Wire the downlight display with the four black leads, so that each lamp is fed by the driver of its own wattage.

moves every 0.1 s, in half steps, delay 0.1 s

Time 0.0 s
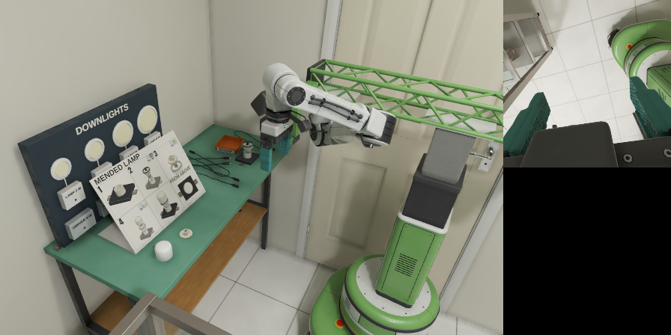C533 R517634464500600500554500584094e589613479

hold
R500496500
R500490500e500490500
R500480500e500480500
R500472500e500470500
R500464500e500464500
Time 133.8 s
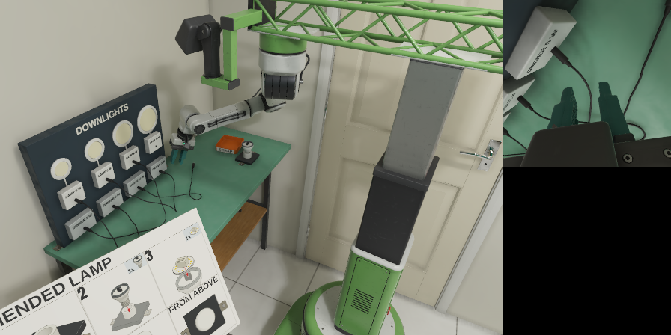C533 R421711583469595501588528539028e522642599

R543516582528534477500e484494504
R538524576529534479500e480502498
R529540565525530485500e476514491
R521550548520524487500e475520486
R512546529513514491500e479520487
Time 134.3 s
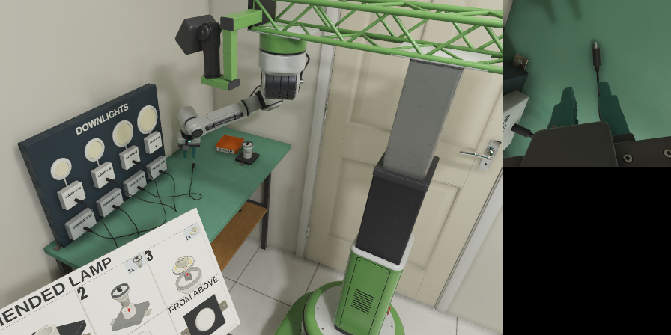C533 R431717604492595529599504514028e519642599

R504532514507506496500e486514490
R501518504
hold
hold
hold
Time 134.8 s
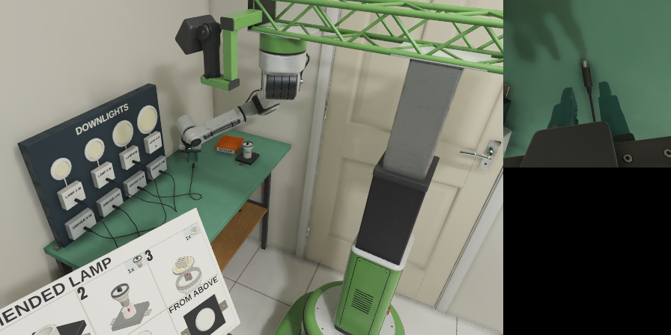C533 R433725608498593536600500507028e515645597

hold
R499508504500502500500
R500520508
R501534511
R500540513
R498536512e492510493
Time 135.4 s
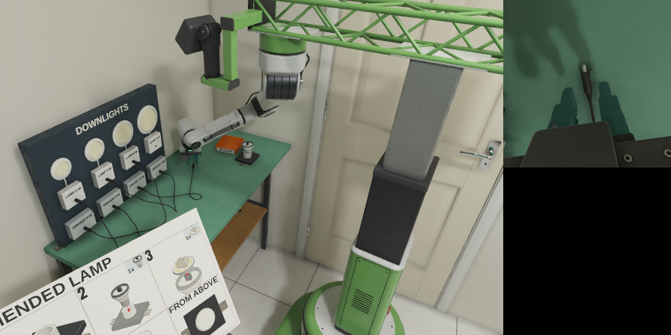C533 R433730610498593536600499506028e515647595

R499528510e493506496
R500518508e495504496
R501512504e497504495
Re499502498
hold
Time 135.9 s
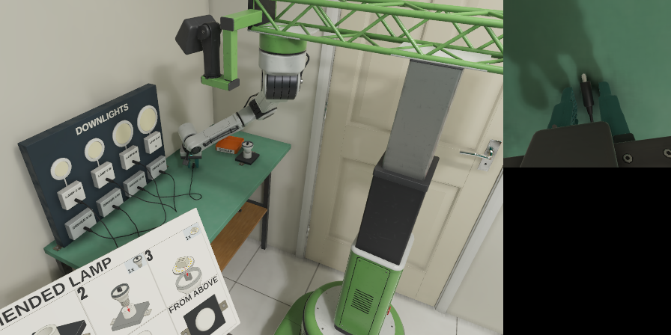C533 R433736612498593535600500506028e513649594

hold
R500498500502502501472
hold
R500500500500500500500
hold
hold
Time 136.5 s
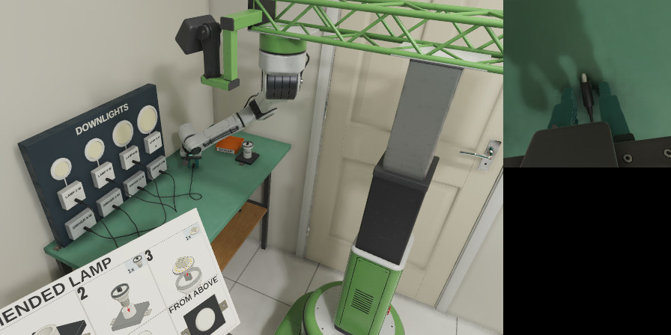C533 R433736612498593536600500506024e513649593

hold
hold
hold
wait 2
R500488500
R500472500500496500500
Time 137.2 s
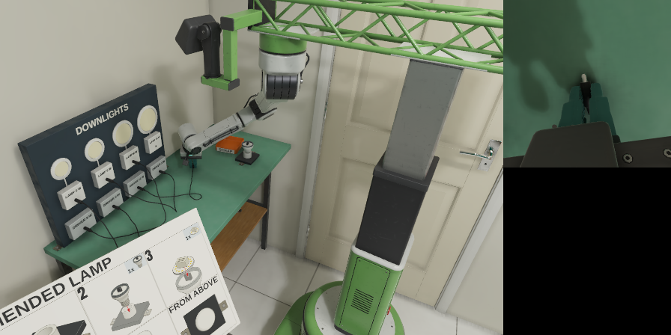C533 R433736612498593536600500506011e513649593

R501446498498488499500e518470524
R504426495496478499500e525454535
R508412488494466498500e537440538
R512406481494456498500e539432539
R512406472494452498500e540432535
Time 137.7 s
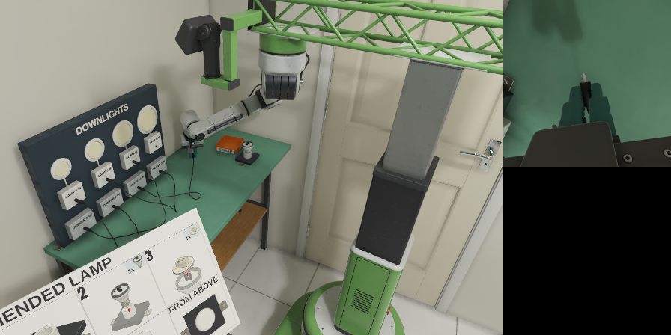C533 R434718610492594533597500525011e519640600

R508410465496452499500e535432531
R499412456498450499500e521432527
R491416447498450499500e508434523
R480420442499450502500e497440518
R472424441501450502500e487444515
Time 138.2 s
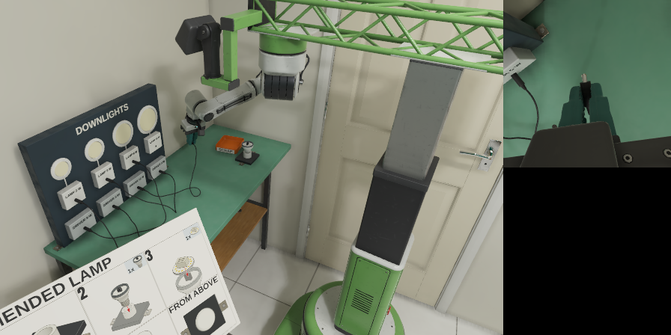C533 R434695599479595524576500565011e526622608

R462438447501452502500e478454512
R452456457503458503500e464464508
R441488474503468503500e451484502
R434514489501480502500
R445526496
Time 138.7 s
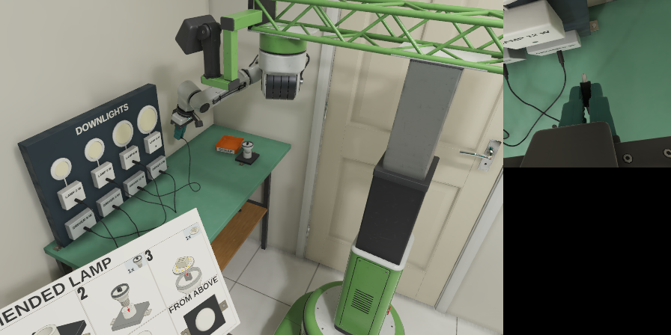C533 R421685588469594517548500588011e519612610

R465520498
R484510499
hold
R500500500
hold
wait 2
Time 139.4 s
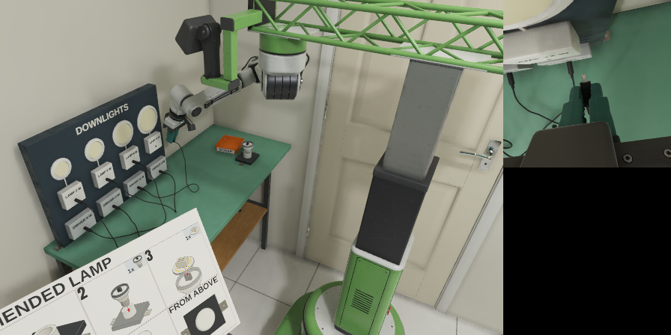C533 R415688588468593516546500589011e511615609

hold
R493504494
R488510486
R478516475
R474520469
R471518472e462514489
R473514479e467508490
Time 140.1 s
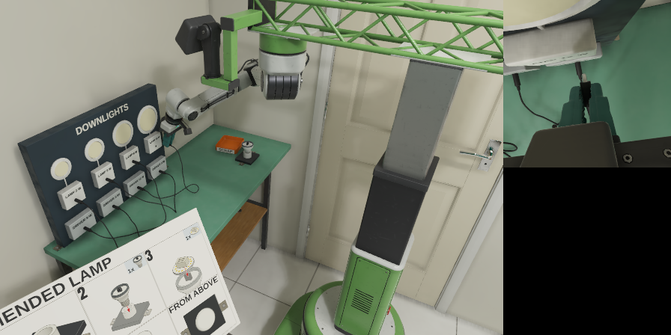C533 R410692584469594516546500589011e506619607

R475508493e477504493
R479502502499498502500
R486498506
R491498503
hold
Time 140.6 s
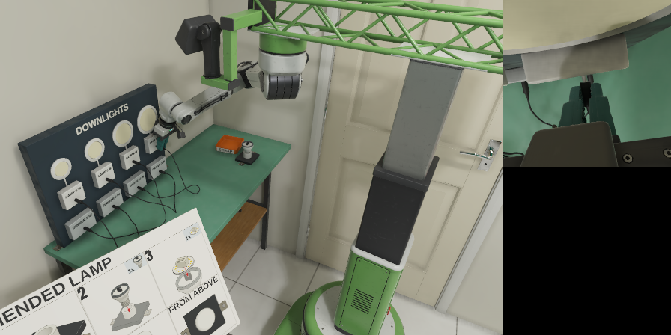C533 R404694582468593516545501589011e500620606

hold
hold
R495500503
R492498506
R488498507501500502500
R485498508
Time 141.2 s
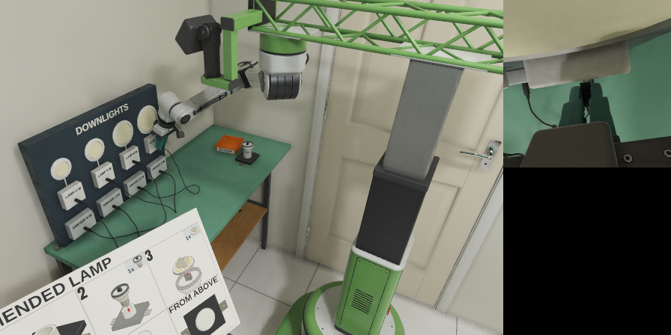C533 R404694582468594516546500589011e499619605

R483498508
R483498509
R488498507
hold
hold
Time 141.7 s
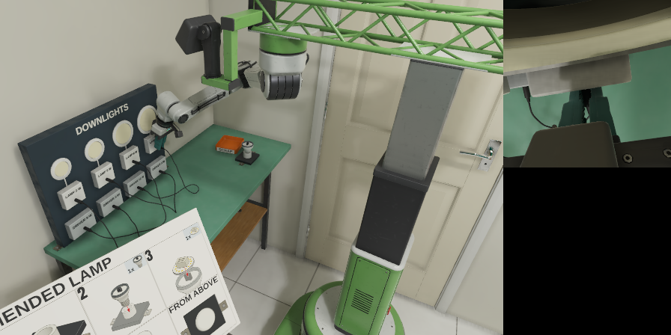C533 R402694583469594516546500589011e498619605

R495498503
R502500501501500502500
R502500499
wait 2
R500500500
R498500501501500498511
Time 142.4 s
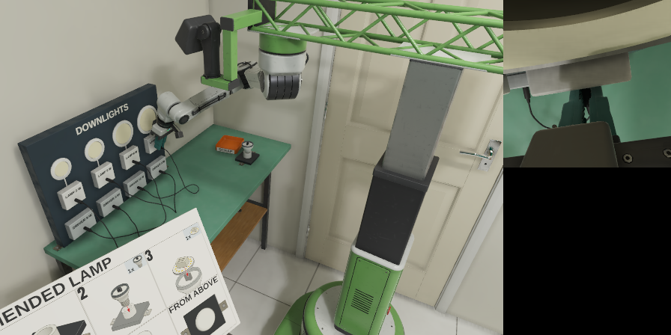C533 R402694583468593516546500589011e499620605

hold
R498500501500500500500
hold
hold
hold
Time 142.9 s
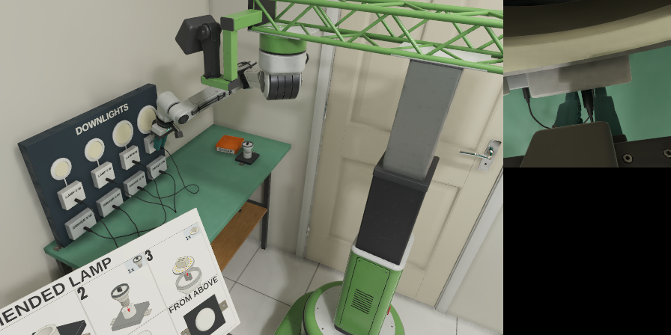C533 R402694583468593517546500589022e498620605

hold
Re506518495
Re512542489
R500500500e515554486
Re516558482
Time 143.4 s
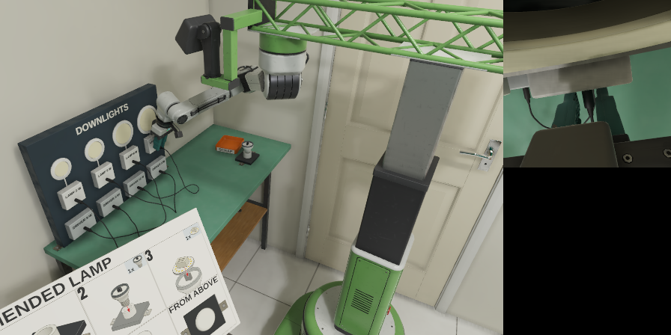C533 R402694583468593516546500589022e499624604

R500500500500500500522e513558479
R505494497e511540484
R510486495
R517470492
R520456489
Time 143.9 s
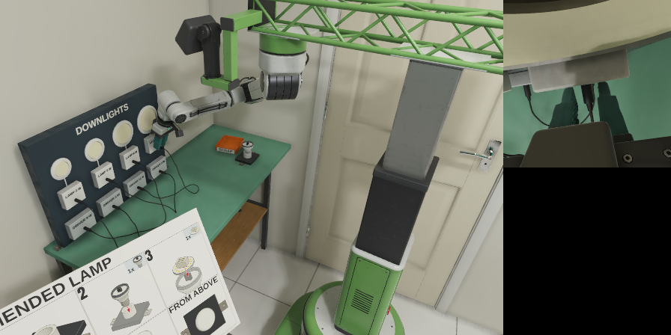C533 R403692583468593516546500589031e503635600

R527444485499496498500
R533440479497494497500
R539438461495490496500e516466517
R539434441495488494500
R533436418494484492500
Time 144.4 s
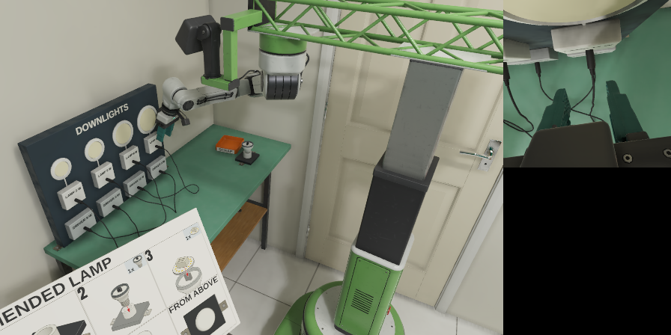C533 R411677576469594512541501591044e507629604

R519442399492482493500
R508448388492482493500e440476492
R502452382492482493500e423474485
R498454380492482493500e418478480
R498456380490480493500e416482473
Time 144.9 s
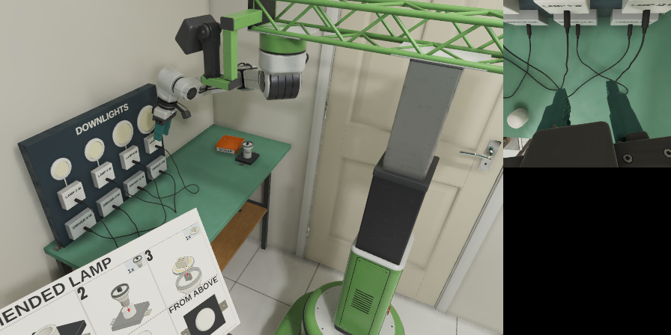C533 R415662548473596502526506596044e496622604

R497456382489480495500e414478466
R495456382491482495500
R496456380491482495500
R496456380490482497500
R495456382490482497500
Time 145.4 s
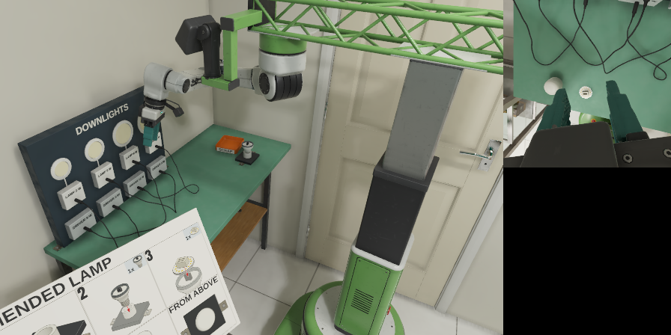C533 R413651517478597490510513599044e473617594

R495456382488480497500e421472437
R495456382488480498500e426468434
R495456382490482499500
R498456380490482499500
R500456381488482498500
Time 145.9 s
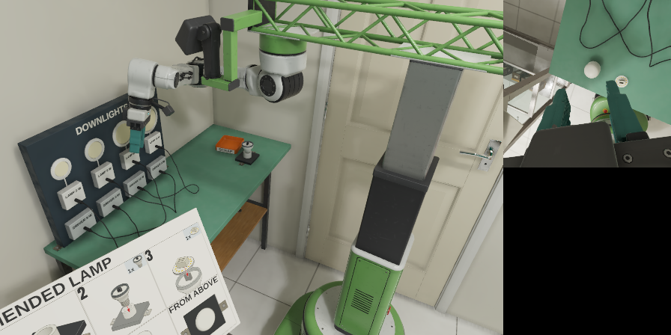C533 R412639485483596478493521597044e452610577

R502458382487482500500
R502460380489482501500
R507462379489482501500e457476414
R513464379487482500500
R521468381487482502500
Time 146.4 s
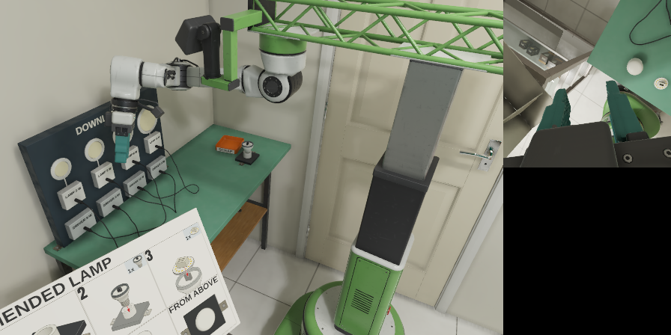C533 R412628453488593466478531592044e437604555

R526474378489482503500
R528476379489482503500
R532476380487484502500e485488410
R533476381486484504500e490486414
R535478381486484504500
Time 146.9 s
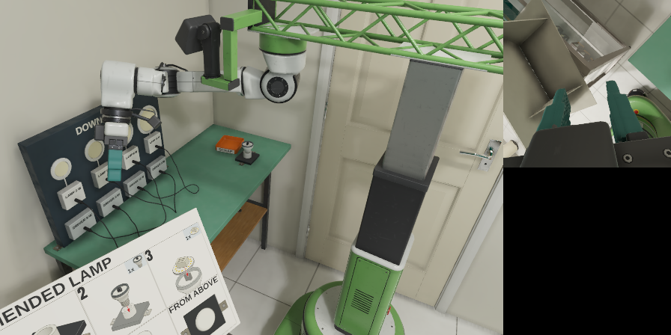C533 R419622421493589455463540584044e430601530

R535482381486484504500
R535482381486484504500
R535486381488484505500
R535492381488484505500
R531510388486484506500
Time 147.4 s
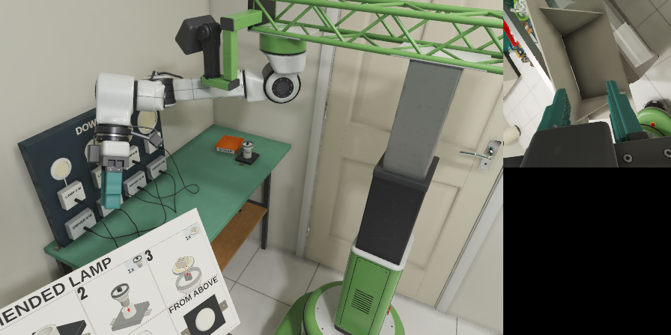C533 R428617389497583445449546573044e430599505

R525530403488486505500
R515540427491492503500
R507538454493496504500
R502528480
R499514496
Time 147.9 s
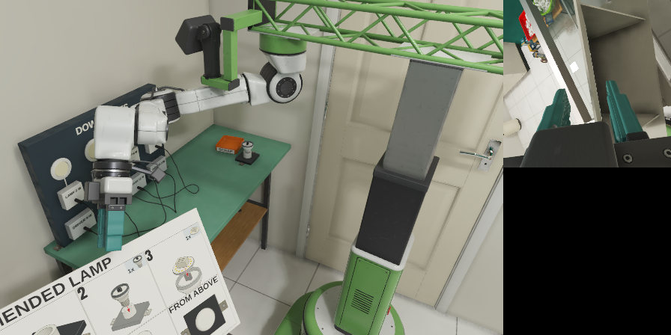C533 R433625369500579438441550564044e435604488

R500502500500500500500
hold
hold
R499506498
R500514494
R500524485
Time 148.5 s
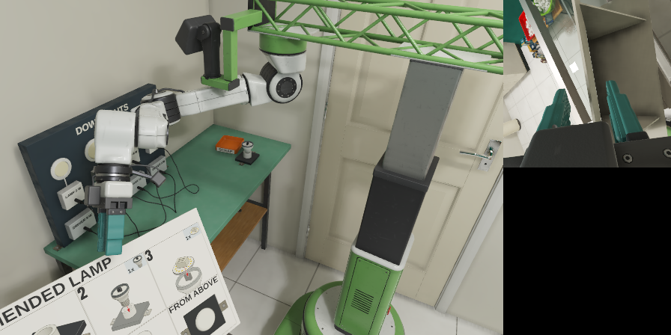C533 R433626369500579438441550564044e435606487

R500528479
R501530477
R502528478
R501522484
R499514489
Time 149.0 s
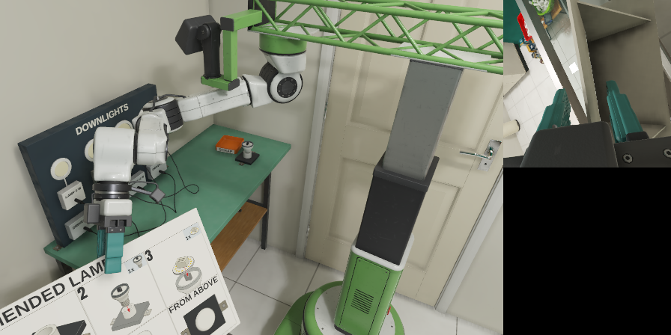C533 R433633364500579438441550564044e438609483

R499506496
R501502498
hold
R502500501500500500460
R502498501500500500460
R500498500500500500460
hold
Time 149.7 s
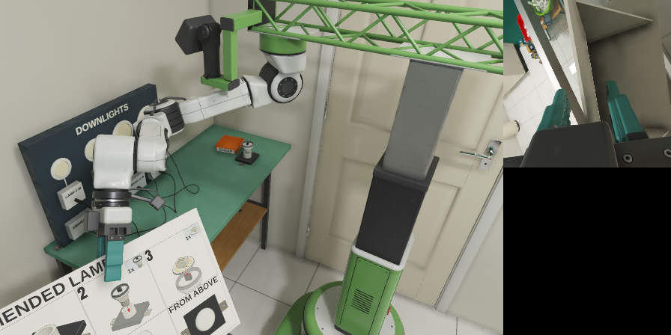C533 R433635362500579438441550564044e438610482

hold
hold
hold
R502500501500500500464
hold
hold
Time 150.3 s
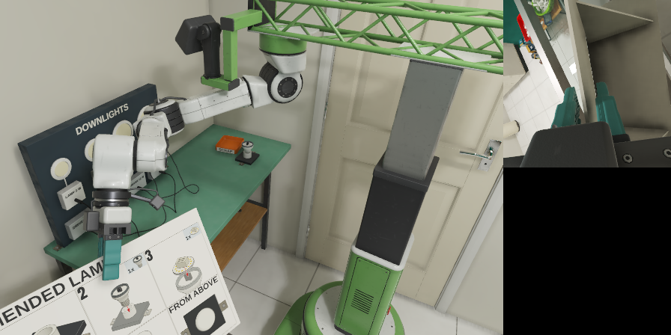C533 R433635362500579438441550564018e438610482

hold
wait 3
R500494500
R499488502
R499476504
R499466510
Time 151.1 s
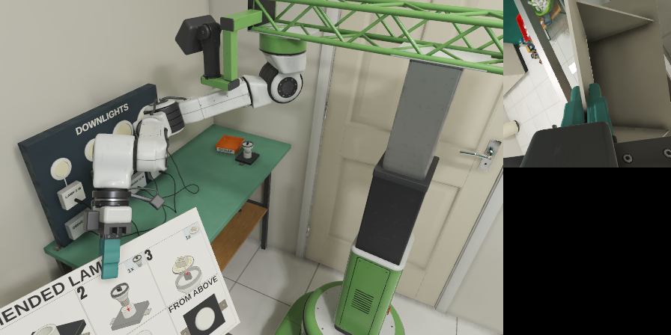C533 R433635362500579438441550564007e438610482

R496462526
R494466542498498499500e481486542
R491472560
R490480576498496499500
R490488589498494499500
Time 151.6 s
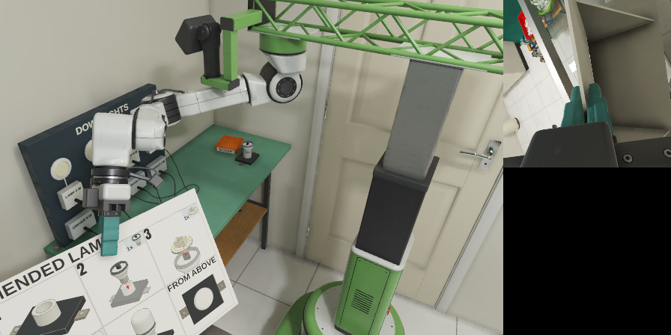C533 R431627371500579438441550563007e435606489

R492492598498494499500
R493494600500494500500e485514592
R495496601501494498500e490514595
R493496600500494500500e495514593
R495498603498494499500e502518592
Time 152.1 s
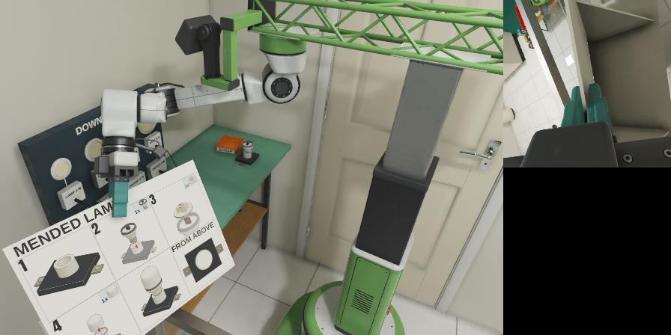C533 R430625396503579438437550560007e431610512

R495500603499494498500e508520594
R495498603499494498500
R495498601500494500500
R495498601500494500500
R495498601500494500500
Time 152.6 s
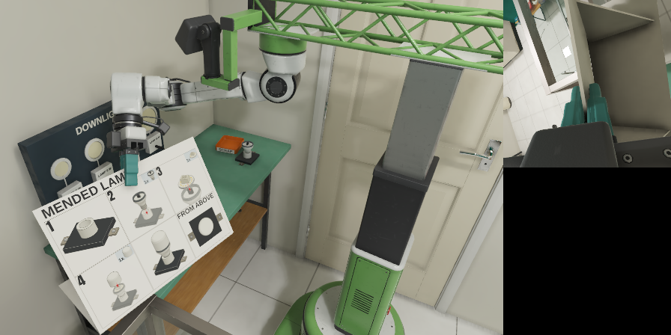C533 R428625423507578438434550556007e433615537

R495498603498494499500e531514586
R495500603498494499500
R495502603501494498500
R493502600501494498500
R493504600498494499500
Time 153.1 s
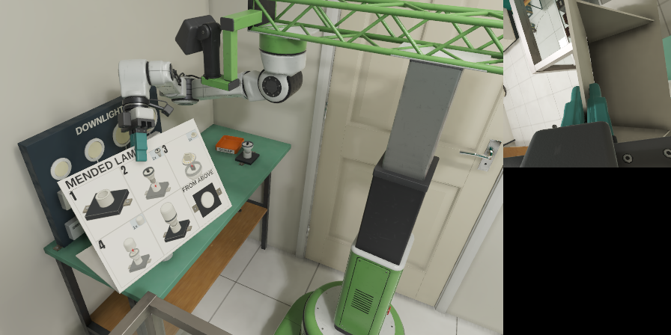C533 R427625450511579439431550552007e442619559

R493506602498494499500
R491510602500494500500
R487518598502494501500e551516559
R486526596501494502500e553518553
R485534594501494502500e555524548
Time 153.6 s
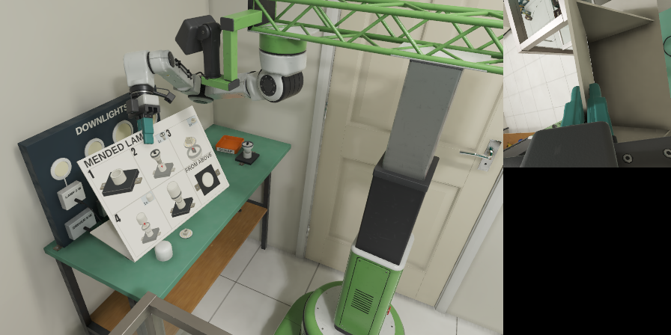C533 R425628476514579440427549548007e455624576

R483540591501494502500
R480546588502494501500
R479550584502496501500
R478552581501496502500
R475554578501494502500
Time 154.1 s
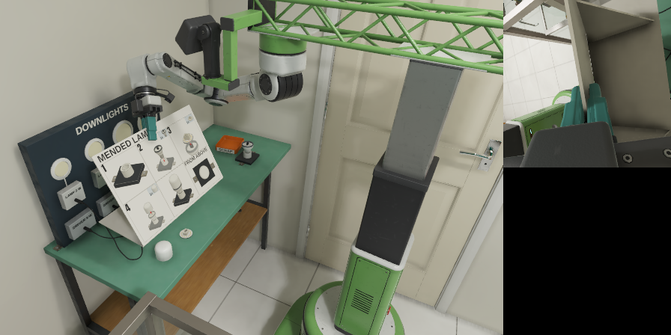C533 R421639500515580442424547545007e469632585

R473556571501494502500
R471556562e524500518
R473552550502500501500e518484522
R473550542e509490511
R474548530e504506499
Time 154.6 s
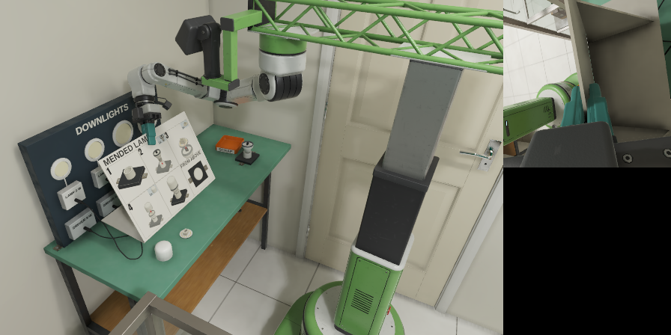C533 R414654518515581443421544542007e477635589

R479548521e502516492
R483546514500500500500e501516490
R487544509
R493542504
R495538503
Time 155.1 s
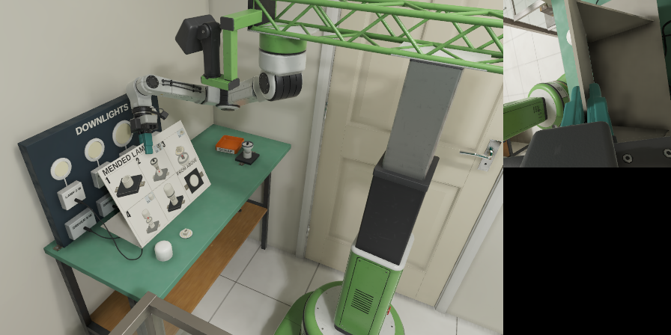C533 R408667524515581444421544542007e478638588

R498534501
R500530500
R500526500
R500522500
R500516500
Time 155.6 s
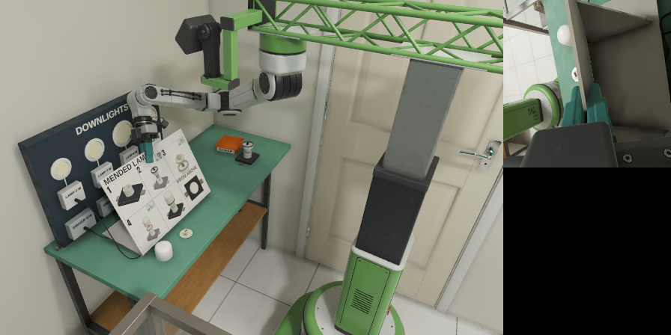C533 R408676524515581444421544543007e479643585

R500508500
R500506500
R501504498
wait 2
R501504498502500501512
hold
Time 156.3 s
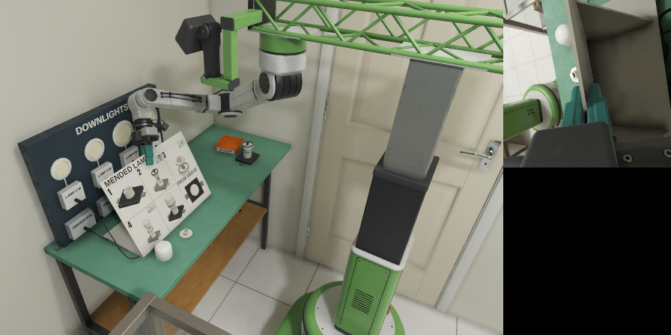C533 R408678524515581443421544543007e479644585

hold
hold
hold
R501500498
hold
hold
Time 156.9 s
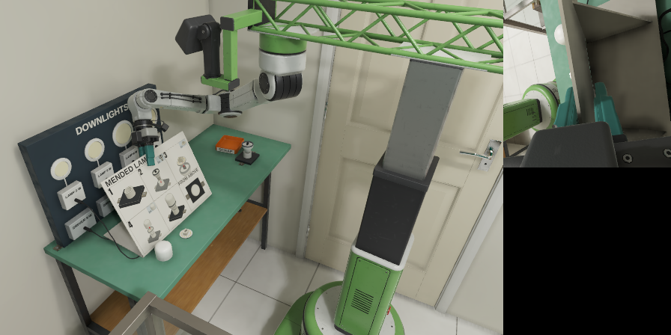C533 R408679524515581444421544543019e479644585

R498500501501500502517
R493502504503500509500
R488506507509500517500
R480510511513500525500e514502508
R481504515513500525508
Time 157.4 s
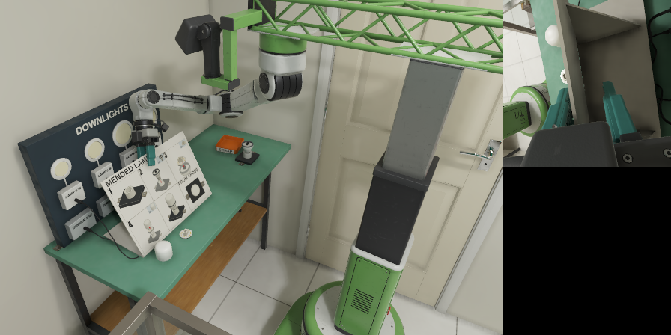C533 R406680525508585448417535545036e480644585

R486490519509500519500
R492470521505500512500
R496454526503500505500
R507442525502500501526
R521438515
